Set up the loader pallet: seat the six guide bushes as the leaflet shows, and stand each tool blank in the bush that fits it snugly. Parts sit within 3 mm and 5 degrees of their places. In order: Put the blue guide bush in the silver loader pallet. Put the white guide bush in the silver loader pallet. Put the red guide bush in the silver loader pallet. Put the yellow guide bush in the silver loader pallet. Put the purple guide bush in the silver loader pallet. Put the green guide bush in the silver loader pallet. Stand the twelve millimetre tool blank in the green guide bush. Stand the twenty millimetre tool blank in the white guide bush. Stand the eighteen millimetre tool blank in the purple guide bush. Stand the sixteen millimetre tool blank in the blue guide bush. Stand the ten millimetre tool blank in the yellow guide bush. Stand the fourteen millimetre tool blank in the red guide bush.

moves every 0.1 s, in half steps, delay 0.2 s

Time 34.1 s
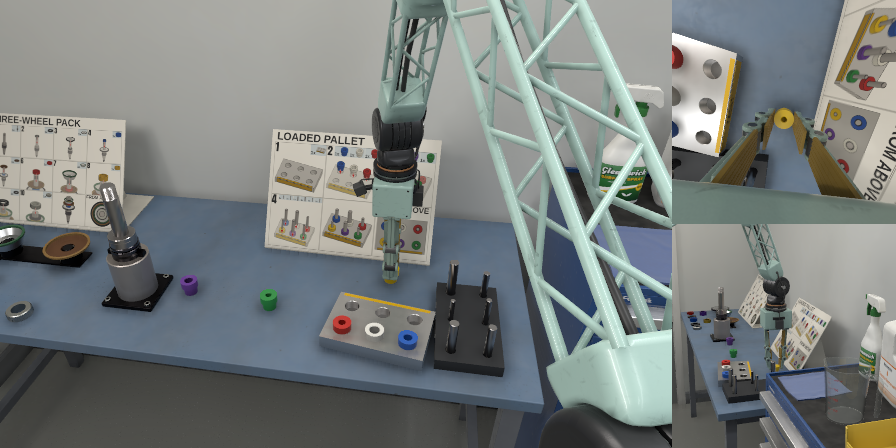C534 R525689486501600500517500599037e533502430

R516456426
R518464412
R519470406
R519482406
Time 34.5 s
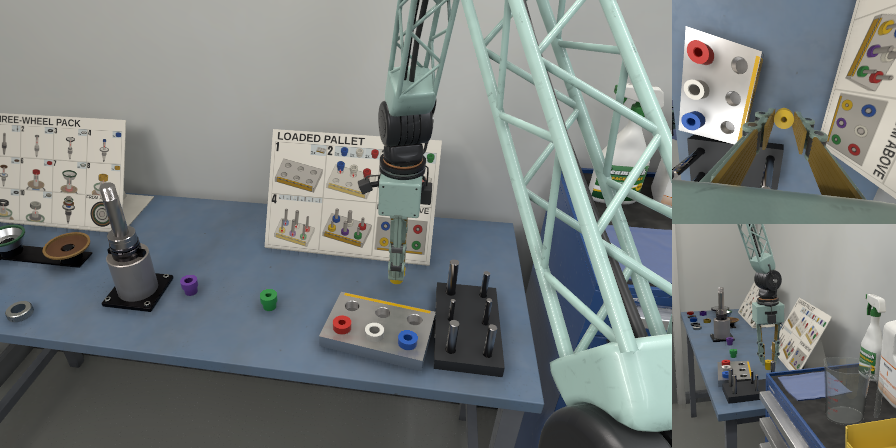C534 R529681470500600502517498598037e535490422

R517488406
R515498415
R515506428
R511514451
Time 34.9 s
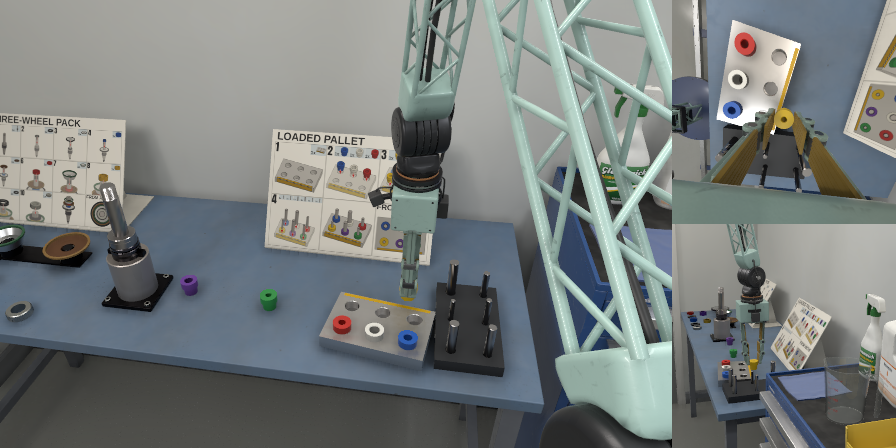C534 R532678453500600502517498599037e537482415

R505518470
R503514486
hold
hold
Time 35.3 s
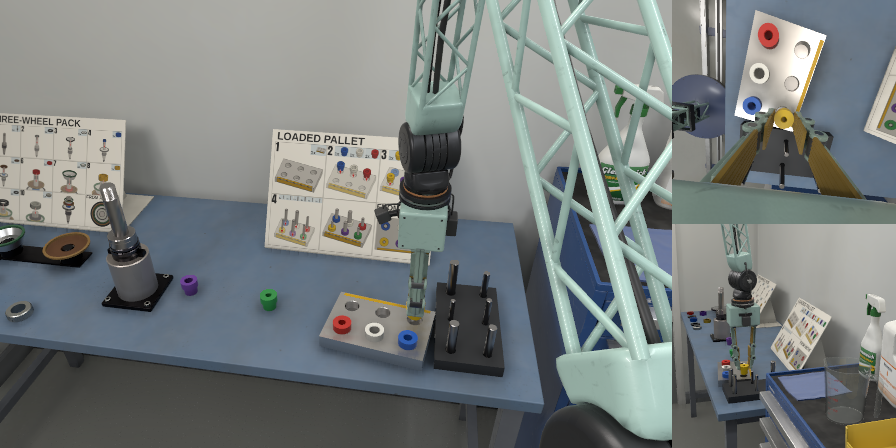C534 R534682446501600500517500599037e537483416

hold
hold
R500504500
R498508500
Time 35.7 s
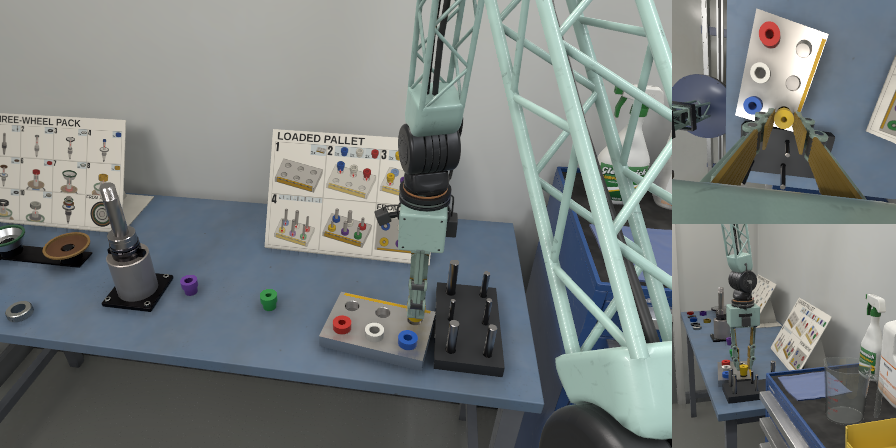C534 R534682446501600500517500599037e537483416

R498512502
R500512500
R500512500
R500510500502500500500
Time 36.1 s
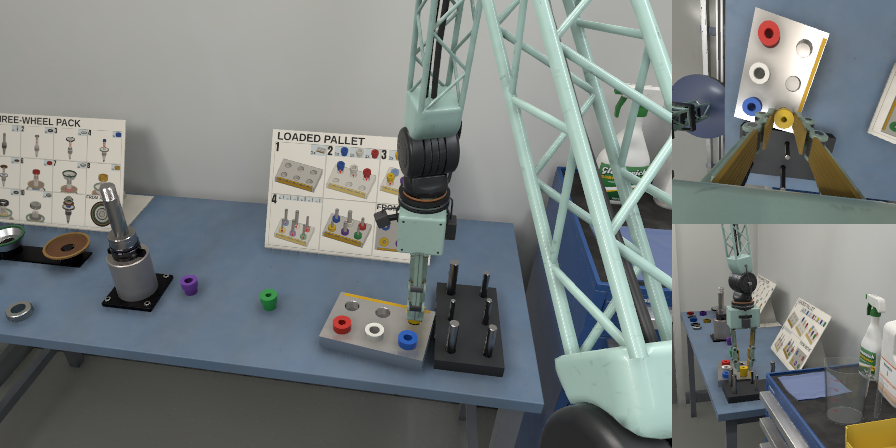C534 R534684446501600499517501598037e537485418

R500510500
R500512502
R500512502
R500512502
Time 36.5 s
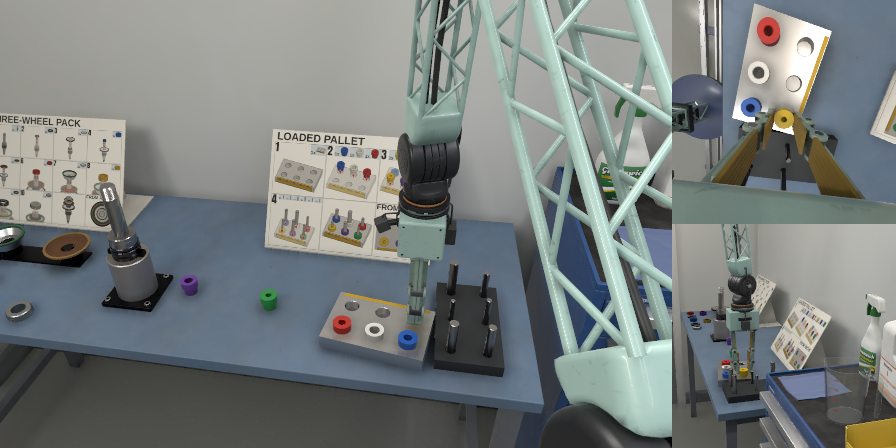C534 R534686446501600500517500598037e537487419

R500512500
R500510500
hold
R500500500
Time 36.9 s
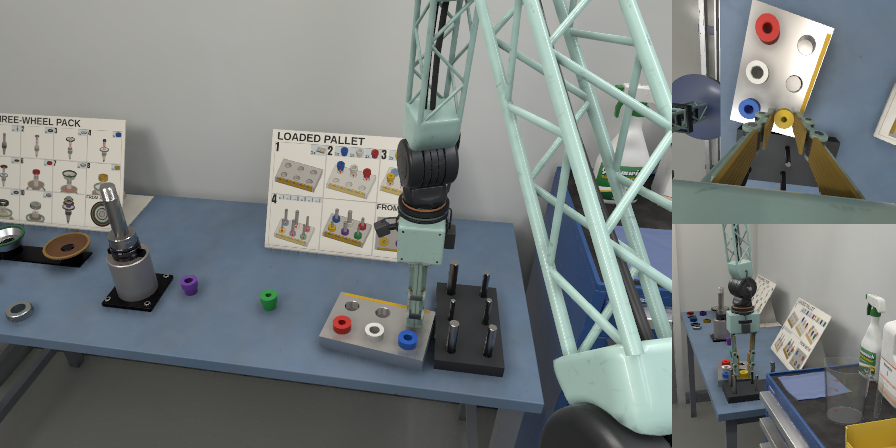C534 R534688446501600500517500599037e536488421

hold
hold
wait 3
R500500500500500500515
R502498500
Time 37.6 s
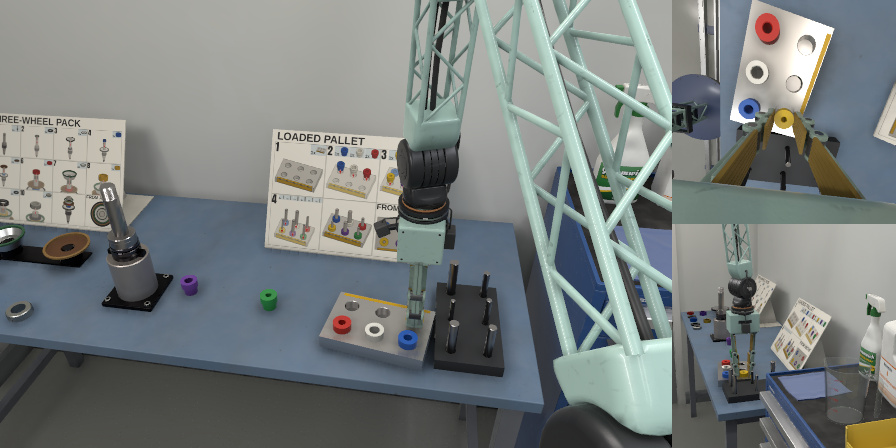C534 R534688446501600500517500598037e536488421

R502496500
R500490500
R498470500
R496448501
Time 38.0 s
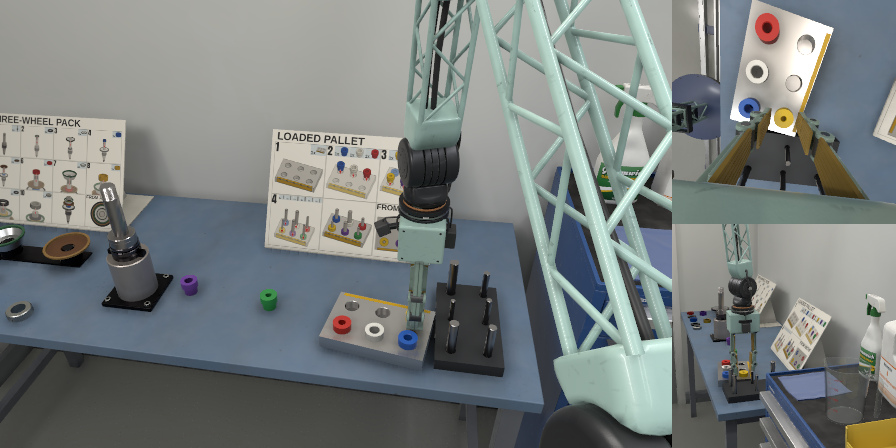C534 R534687446501600500517500598052e537487420

R476438508
R450444515
R418460524
R400474526
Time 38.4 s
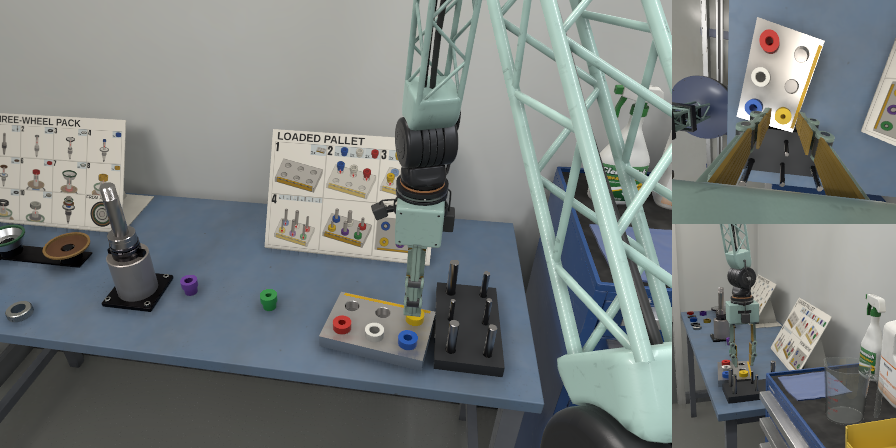C534 R529676447500600501517499598052e534478412

R386486532
R387492530
R387498530
R387502530
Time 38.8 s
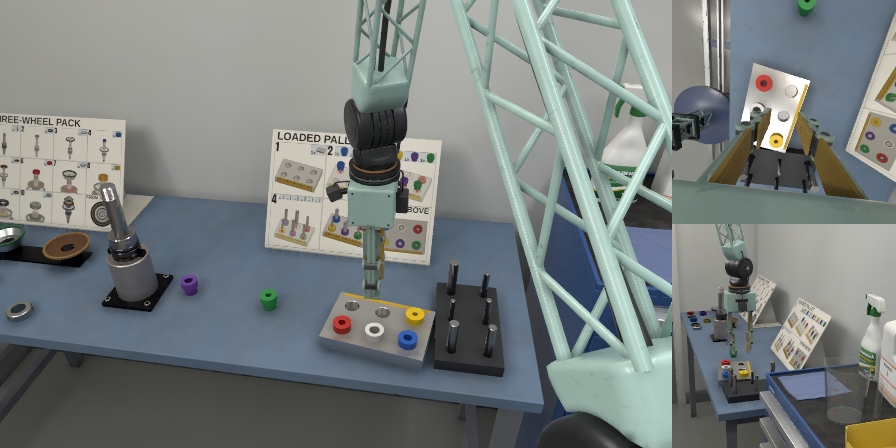C534 R504671454502600500517500598052e518478409

R387506530
R387508530
R386508532
R386510532
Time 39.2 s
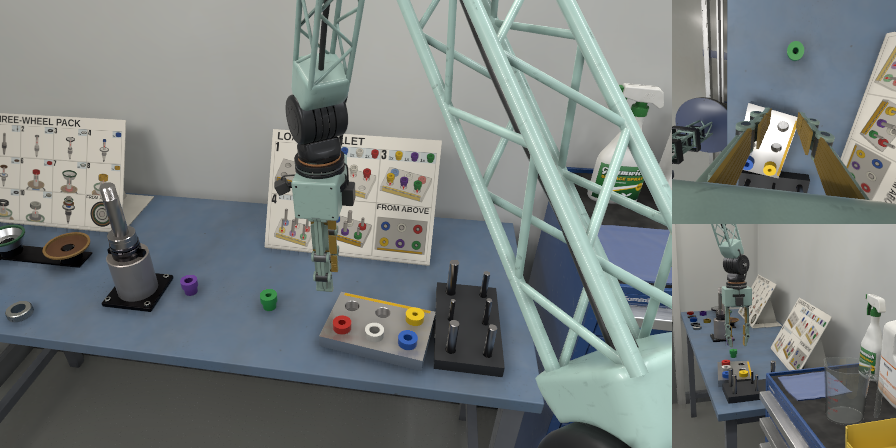C534 R483672459502600499517500598052e503484408

R386512532
R387514530
R387514530
R389516530
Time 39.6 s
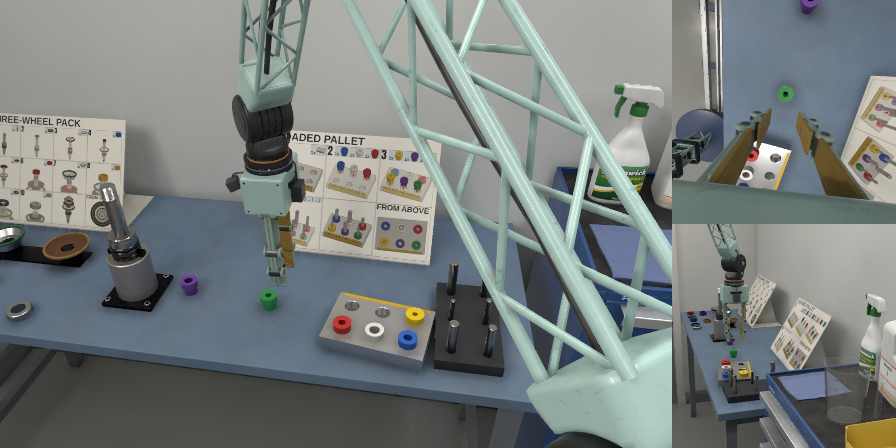C534 R459674466503600499517500598052e489492408

R388518532
R389522530
R389522530
R389522530
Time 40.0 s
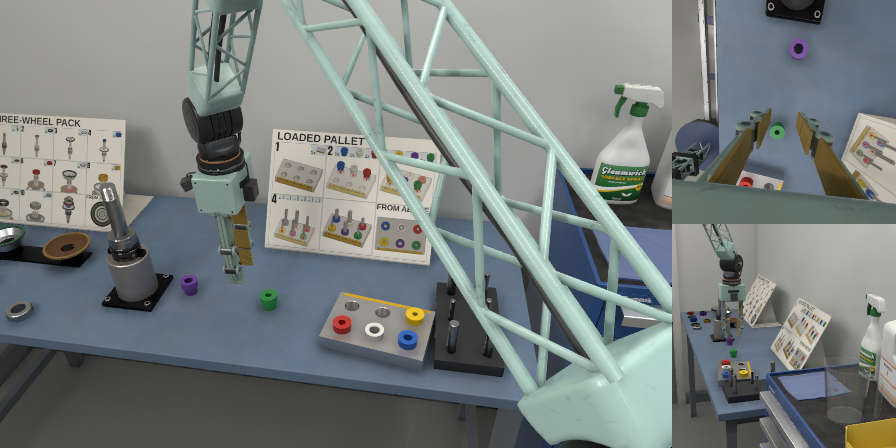C534 R436677472503600499517501598052e476503409

R397526530
R410528524
R434528518
R457524512
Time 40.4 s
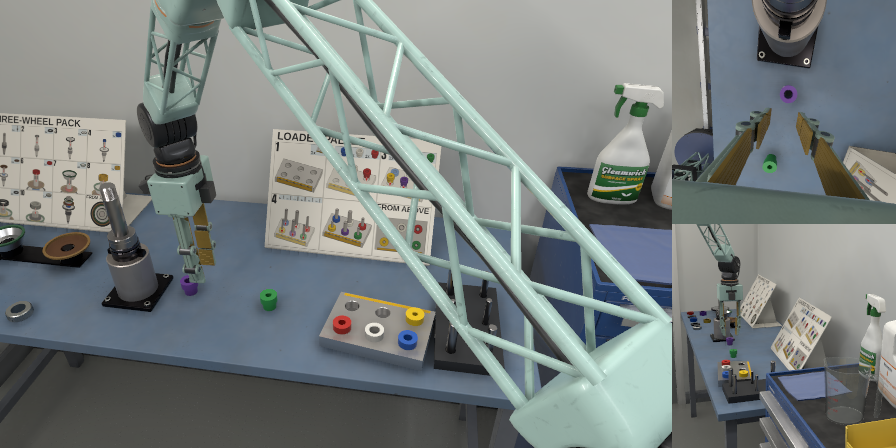C534 R415682477503600499517501598052e464517410

R482516509
hold
hold
hold
